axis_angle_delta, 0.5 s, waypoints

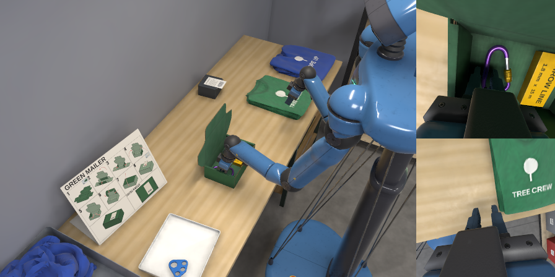R 403 -395 964, 32 -18 -93, -3 -98 18, 26. L 541 82 800, 17 0 -99, 1 -100 0, 23. Base. Camera 36 1213 2230, 33 -64 -70, -88 -47 1

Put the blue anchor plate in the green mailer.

right position: 0.0 0.0 0.0
left position: 0.0 0.1 5.5
base: 0.0 0.0 0.0
